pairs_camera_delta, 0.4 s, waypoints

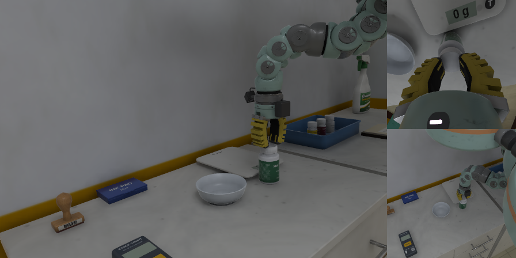R 191 29 807, 6 97 25, 85 -18 50, 26. Camera 350, -7 -97 -24

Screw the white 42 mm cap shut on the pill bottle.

position x=+9 y=+11 z=-5 rotation rx=+0.8 ry=+14.8 rz=+3.5 grip=-5
